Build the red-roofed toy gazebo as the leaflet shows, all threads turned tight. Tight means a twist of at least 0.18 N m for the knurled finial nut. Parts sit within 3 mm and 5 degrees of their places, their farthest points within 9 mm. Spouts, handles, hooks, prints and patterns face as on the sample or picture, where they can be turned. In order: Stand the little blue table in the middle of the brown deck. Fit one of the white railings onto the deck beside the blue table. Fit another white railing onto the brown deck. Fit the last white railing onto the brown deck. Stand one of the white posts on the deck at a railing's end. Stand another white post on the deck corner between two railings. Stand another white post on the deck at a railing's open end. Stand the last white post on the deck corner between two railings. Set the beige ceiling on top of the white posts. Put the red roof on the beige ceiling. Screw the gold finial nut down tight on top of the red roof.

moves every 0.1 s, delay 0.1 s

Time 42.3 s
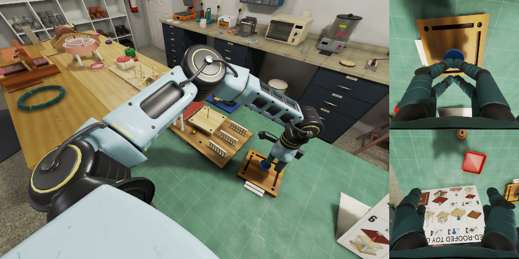C548 R620565225500600500427500568112t519434631i519566631m481566631r481434631e600536155 L568623318500600500561500579000t518505631i519493631m481494631r481506631e498538324

L499508500m500505498r500495498
L499507500t500494498i500510496m500509496r500491496
L498507500t500488495i500518491m500518491r500482491
L498507500499500499500t500484492i500525486m500524486r500476486
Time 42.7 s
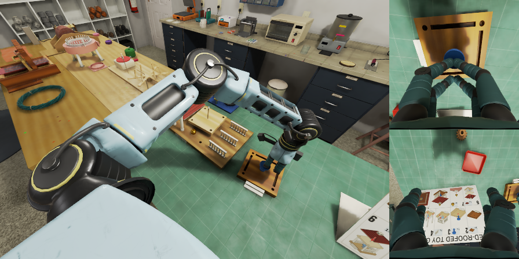C548 R620565225500600500427500568112t519434631i519566631m481566631r481434631e600536155 L569625318500600500561500579000t518505631i519493631m481494631r481506631e498540324

L498507500i500524486
L498508500
L498511500
L498513500499500500500
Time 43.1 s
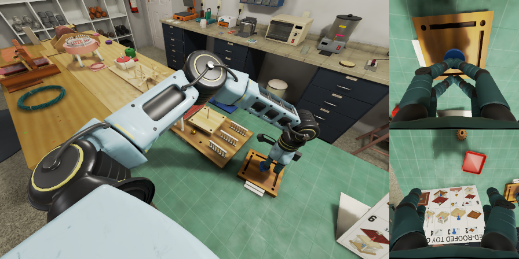C548 R620565225500600500427500568112t519434631i519566631m481566631r481434631e600536156 L569626318500600499561500579000t518504631i519494631m481495631r481505631e499541324

L498515501t500485492
hold
hold
hold
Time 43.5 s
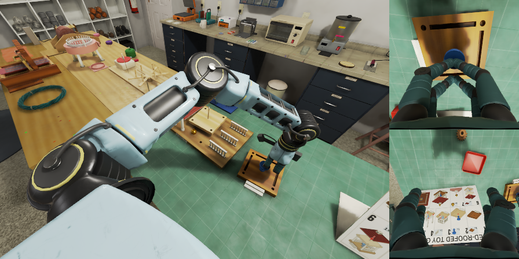C548 R620565225500600500427500568112t519434631i519566631m481566631r481434631e601536157 L570627319500600500561500579000t518504630i519494630m481495631r481505631e500541325

L498510500
L498505500499500499500
L498501500
L498498500
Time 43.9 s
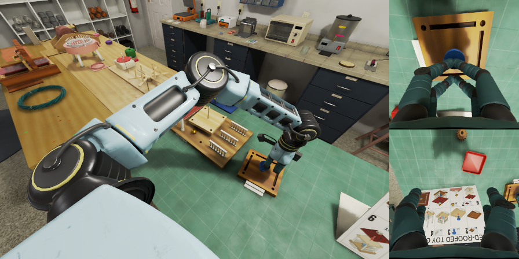C548 R620565225500600500427500568112t519434631i519566631m481566631r481434631e600536156 L569626319499600500561500579000t518503630i519493630m481495631r481505631e500541324

L498497499500500499500t500492495i500516492m500515491r500484491
Lt500503499i500502498m500501497r500499497
Lt500512501i500492500m500490500r500509500
Lt500511501i500491500m500490500r500511500
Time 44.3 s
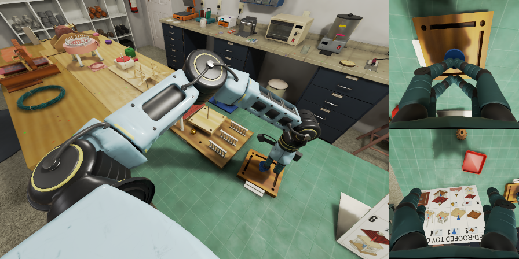C548 R620565225500600500427500568112t519434631i519566631m481566631r481434631e600536155 L569626318500600500561500579000t518506630i519493630m481494630r481506630e498540324

Li500492501m500491501r500509501
Li500495501
hold
L498498500t500506500i500494500m500494500r500506500
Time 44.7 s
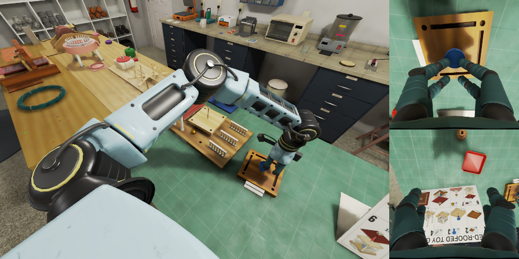C548 R620565225500600500427500568112t519434631i519566631m481566631r481434631e600536155 L569626318500600500561500579015t518516631i519485631m481484631r481515631e498540324

L497489501
L495481505
L484480518500501500500
L472485532500502500500
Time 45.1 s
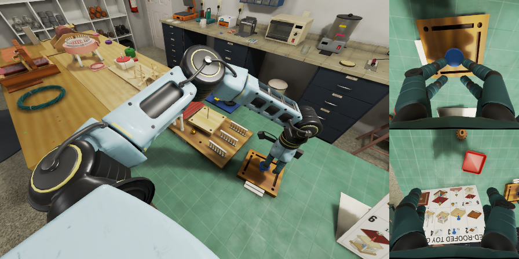C548 R620565225500600500427500568112t519434631i519566631m481566631r481434631e599536155 L568622319500600500561500579025t518521631i519480631m481479631r481521631e497538325

L463491543500503500500
L458495549499503500500
L457497551500503501500e464497517
L457497551500503501500e464499515
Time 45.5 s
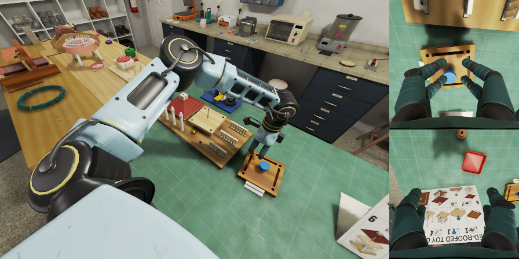C548 R620565225500600500427500568112t519434631i519566631m481566631r481434631e600536155 L556619333501600500564500577026t518521631i519479631m481479631r481521631e486535331

L458497549500504501500e465499512
L459498548500504500500e466502511
L463499543e469509510
L468502536500502500500e474512508
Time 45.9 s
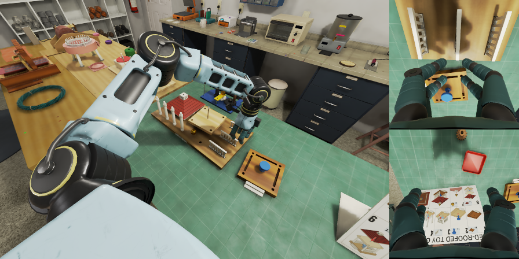C548 R620565225500600500427500568112t519434631i519566631m481566631r481434631e600536155 L542618350500600499567500574026t518521631i519479631m481479631r481521631e473535336

L478507524e484512505
L487511513e495510503
L494510505
hold
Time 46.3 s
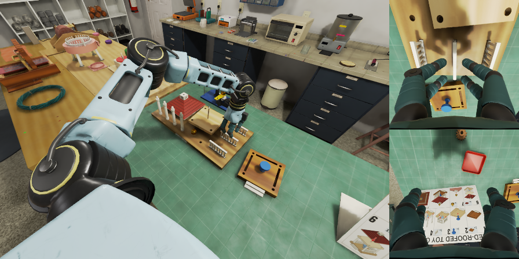C548 R620565225500600500427500568112t519434631i519566631m481566631r481434631e600536155 L535621358500600499568501573026t518521631i519479631m481479631r481521631e466539338

hold
hold
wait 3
L500500499
hold
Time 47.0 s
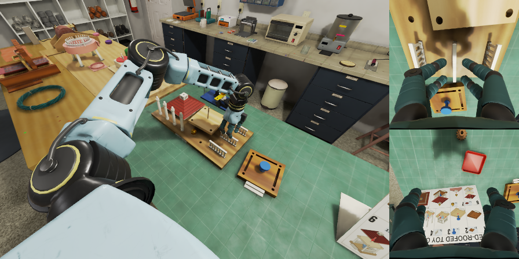C548 R620565225500600500427500568112t519434631i519566631m481566631r481434631e600536155 L535621359500600499568500573026t518521631i519479631m481479631r481521631e466539338

hold
hold
L499507499501501500500
L499514499
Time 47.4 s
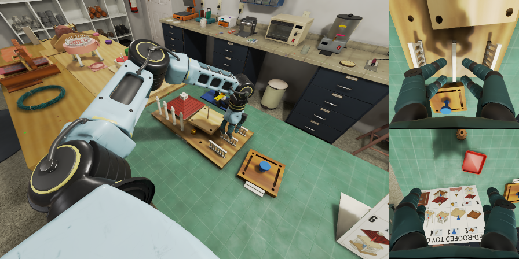C548 R620565225500600500427500568112t519434631i519566631m481566631r481434631e600536155 L535622358500600499568500573026t518521631i519479631m481479631r481521631e466539338

L499518499
L499516499
L499510499
hold
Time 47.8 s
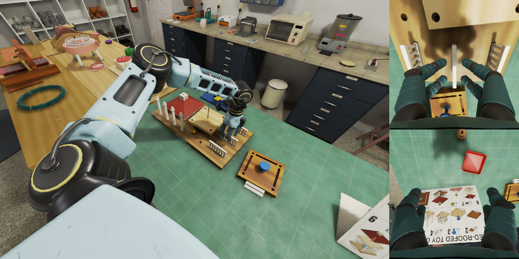C548 R620565225500600500427500568112t519434631i519566631m481566631r481434631e600536155 L535627358500600500569500573026t518521631i519479631m481479631r481521631e467542338

hold
Lt500495500i500504500m500504500r500495500
hold
Lm500504500
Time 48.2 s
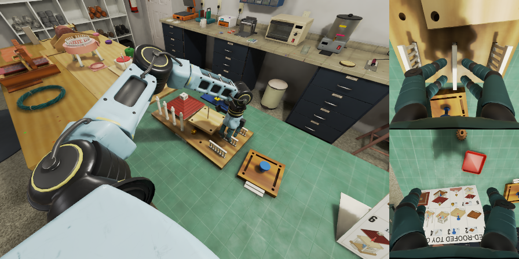C548 R620565225500600500427500568112t519434631i519566631m481566631r481434631e600536155 L535628358500600500569500573022t518519631i519481631m481480631r481519631e467542338

Lt500495500i500504500m500504500r500495500
Lt500495500i500504500m500504500r500495500
Lt500495500i500504500m500504500r500495500
Lt500495500i500504500m500504500r500495500
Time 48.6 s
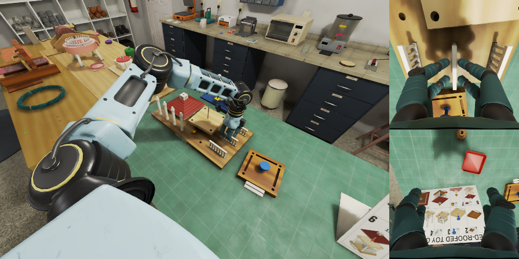C548 R620565225500600500427500568112t519434631i519566631m481566631r481434631e600536155 L535628358500600500569500573012t518513631i519485631m481485631r481514631e467542338

Lt500495500i500504500m500504500r500495500
Lt500495500i500504500m500504500r500495500
Lt500501500i500499500m500504500r500495500
Lt500497498i500505498m500505498r500495498
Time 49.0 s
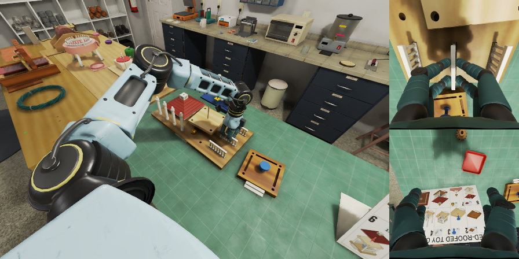C548 R620565225500600500427500568112t519434631i519566631m481566631r481434631e600536155 L535628358500600500569500573005t518509631i519488631m481488631r481510631e467542338

Lt500491495i500515493m500514493r500487493
Lt500485492i500523488m500522488r500479487
Lt500485493i500523488m500523488r500478487
Lm500522488
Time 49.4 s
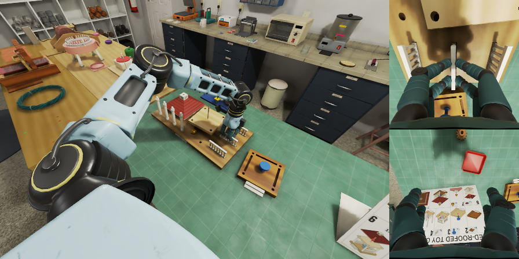C548 R620565225500600500427500568112t519434631i519566631m481566631r481434631e600536155 L535628358500600500569500573002t518508630i519489630m481489630r481508630e467542338

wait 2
L499490500
L499480500
L500469498500501500500
L502466496500503500500
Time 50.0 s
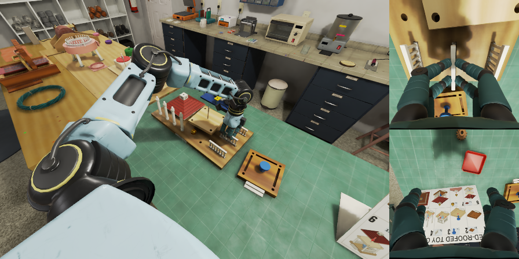C548 R620565225500600500427500568112t519434631i519566631m481566631r481434631e600536155 L535625358500600500569500573002t518508630i519489630m481490630r481508630e467541338

L508469489500509500500
L515476482500515500500
L520485476500520500500
L522491474500522500500
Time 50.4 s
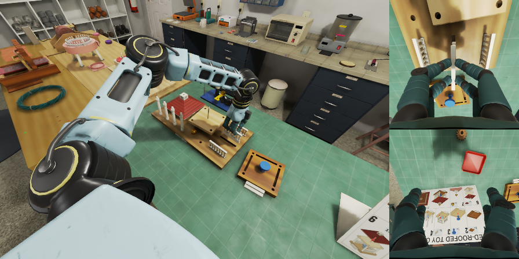C548 R620565225500600500427500568112t519434631i519566631m481566631r481434631e600536155 L538615355500600500575500566002t518508630i519489630m481490630r481508630e467537337

L522495474500522500500
L522496474500522500500
L522496474499523500500
L522496474499523500500
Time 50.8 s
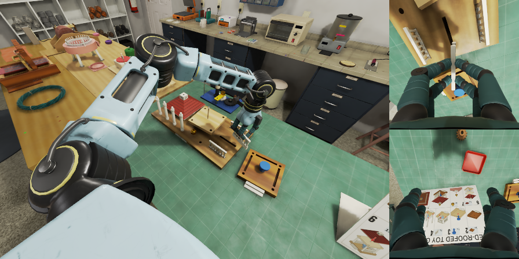C548 R620565225500600500427500568112t519434631i519566631m481566631r481434631e600536155 L546612347500600501589500545002t518508630i519489630m481490630r481508630e473536336

L522497473500523500500
L522497473500522500500e523499491
L522496474500522499500e523500491
L522496474500522499500e523500490
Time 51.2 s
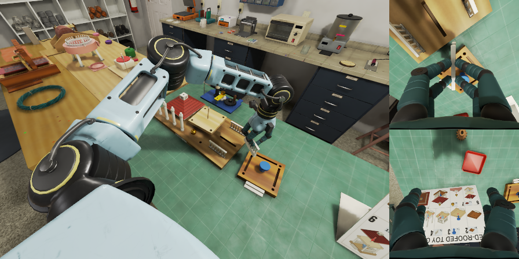C548 R620565225500600500427500568112t519434631i519566631m481566631r481434631e600536155 L554611338499600500598501519002t518508630i519489630m481490630r481508630e480536334

L522496474500523499500e521502490
L521496474500523500500e523501488
L521496474499523500500
L522496474499523500500
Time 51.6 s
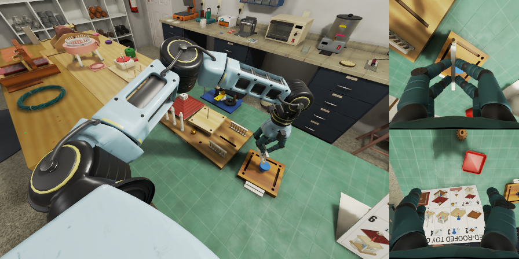C548 R620565225500600500427500568112t519434631i519566631m481566631r481434631e600536155 L562610329500600500600500492002t518508630i519489630m481490630r481508630e488536330

L522496474499522499500
L522496474500522499500
L521496475500522499500
L519499476500521499500
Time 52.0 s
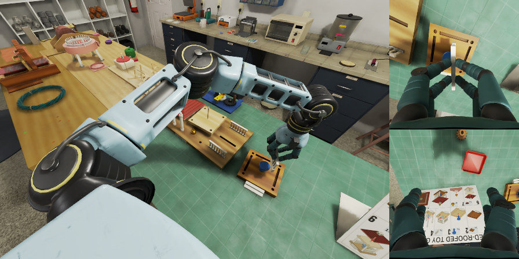C548 R620565225500600500427500568112t519434631i519566631m481566631r481434631e600536155 L570609320500600500594500465002t518508630i519489630m481490630r481508630e495537326

L515507482500516499500
L509517487500511499500
L504525494
L500529498
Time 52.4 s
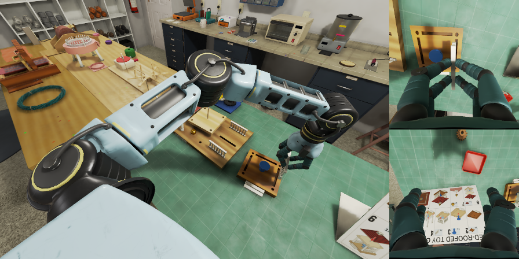C548 R620565225500600500427500568112t519434631i519566631m481566631r481434631e599536156 L576611314500600500585500447002t518508630i519489630m481490630r481508630e501540321

L499526500
L498522500500500500500
L498513500t500487494
L498506499
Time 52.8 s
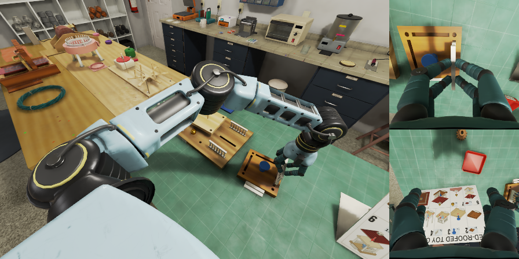C548 R620565225500600500427500568112t519434631i519566631m481566631r481434631e600536155 L577620313500600500583500445002t518508630i519489630m481490630r481508630e503545321

hold
hold
hold
hold
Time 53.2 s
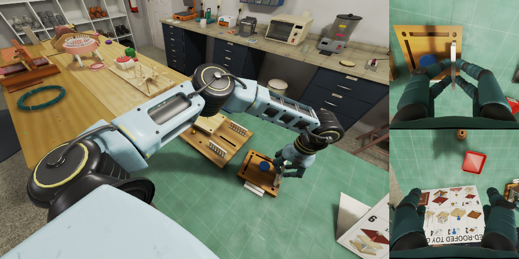C548 R620565225500600500427500568112t519434631i519566631m481566631r481434631e600536155 L577622313500600500583500445002t518508630i519489630m481490630r481508630e503546320

hold
hold
L498499501
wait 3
L499500500499499501500
L499500500498499502500
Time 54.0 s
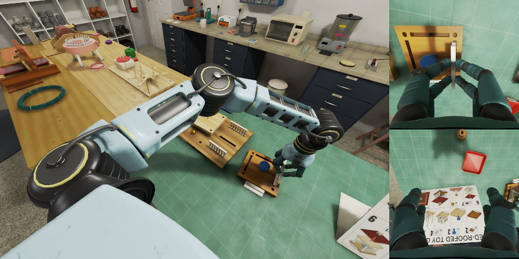C548 R620565225500600500427500568112t519434631i519566631m481566631r481434631e600536155 L577622313500600500583500445002t518508630i519489630m481490630r481508630e503546321

L499501500498499503500
L499502500498499503500
L499504500
L499505500499499501500
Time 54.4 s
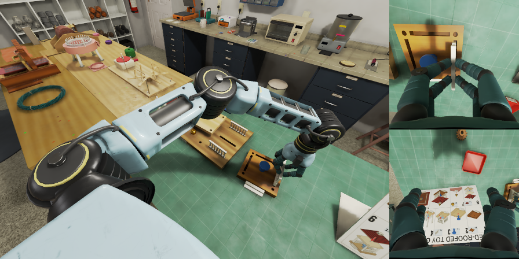C548 R620565225500600500427500568112t519434631i519566631m481566631r481434631e600536155 L577622313497600497584501446002t518508630i519489630m481490630r481508630e504547319

hold
L499502501
L500501503
L501501504
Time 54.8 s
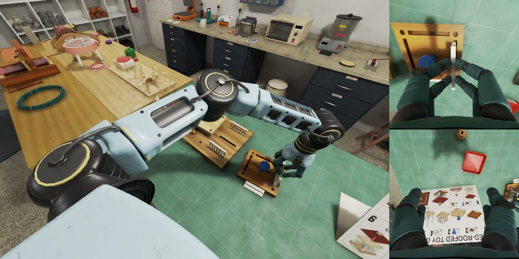C548 R620565225500600500427500568112t519434631i519566631m481566631r481434631e600536156 L577624313496600497585502447002t518508630i519489630m481490630r481508630e505548319

L501500504
L500501502
L498502499502500498500
L496503497505500497500t500488494m500523487
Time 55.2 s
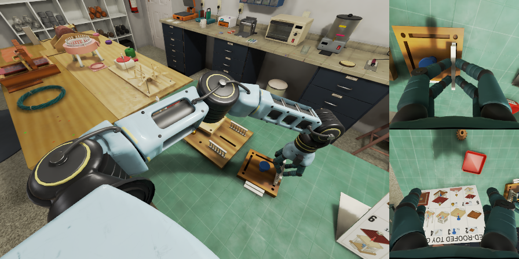C548 R620565225500600500427500568112t519434631i519566631m481566631r481434631e600536156 L578624315496600497585502447002t518508630i519489630m481490630r481508630e506549318

L496503496505500497500
L496504497503500498500
hold
hold
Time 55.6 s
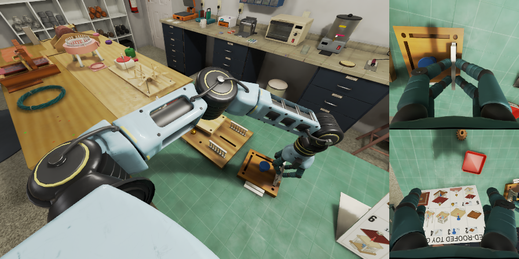C548 R620565225500600500427500568112t519434631i519566631m481566631r481434631e600536156 L577624314499600502585502447002t518508630i519490630m481490630r481508630e505547320

hold
L499502501
L500502502
hold
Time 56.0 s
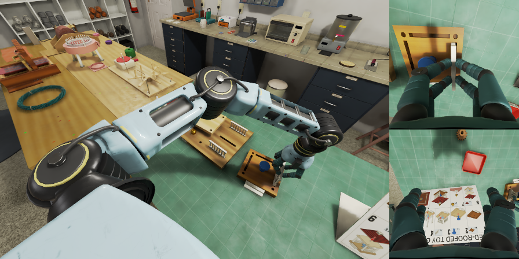C548 R620565225500600500427500568112t519434631i519566631m481566631r481434631e600536156 L577624314499600502585502447002t518508630i519490630m481490630r481508630e505547320

hold
L499502502501500499500
L499503502
hold
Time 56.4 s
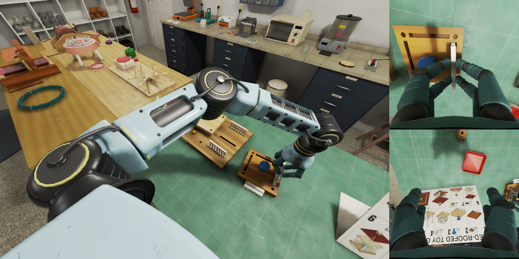C548 R620565225500600500427500568112t519434631i519566631m481566631r481434631e600536156 L578624314499600502585502447002t518508630i519490630m481490630r481508630e505547320

L499503501
hold
hold
L498500501
L498497501
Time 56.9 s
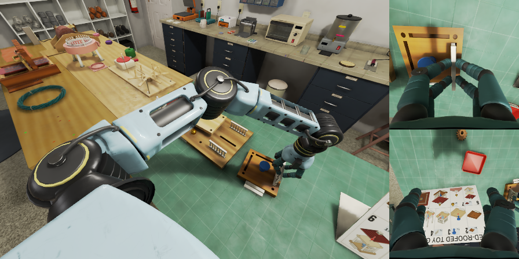C548 R620565225500600500427500568112t519434631i519566631m481566631r481434631e600536156 L578624314499600502585502447002t518508630i519490630m481490630r481508630e505547320

L498494501
L499493501
L499494500
L498496499
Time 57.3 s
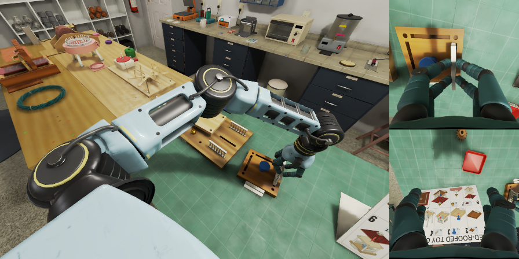C548 R620565225500600500427500568112t519434631i519566631m481566631r481434631e599536155 L577623314499600502585502447002t518508630i519490630m481490630r481508630e504546320

hold
hold
hold
L499500500501500500500
L498500499502501501500m500521488r500477487
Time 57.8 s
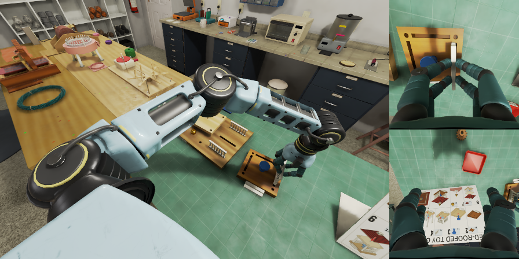C548 R620565225500600500427500568112t519434631i519566631m481566631r481434631e600536155 L577622314500600503585502447002t518508630i519490630m481490630r481508630e504545320

L497500498504501501500
L497501498504501501500
L497503499504501501500
L498505499
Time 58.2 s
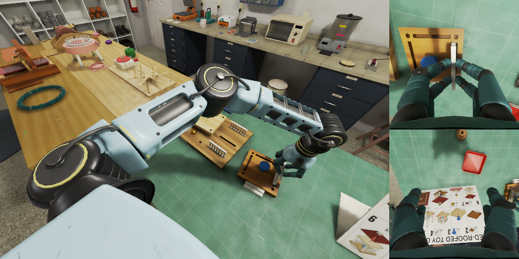C548 R620565225500600500427500568112t519434631i519566631m481566631r481434631e600536155 L577622313499600506584504446002t518508630i519490630m481490630r481508630e505545319

hold
L498502499
L497501497
L495500496
